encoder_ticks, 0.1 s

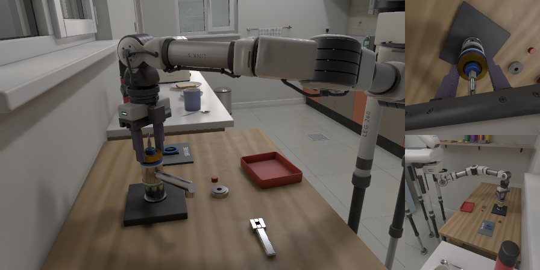R joints -17 106 94 66 74 93 -164, 845 -179 137, 0 0 -100, -90 -43 0, 48. Torso joints 615. Base. Camera 1010 450 413, -40 -85 -35, -89 44 -5
1856,3255,3120,2794,2886,3106,183,48,615,0,0,2048

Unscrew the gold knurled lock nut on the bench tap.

1856,3255,3120,2794,2886,3106,182,63,615,0,0,2048
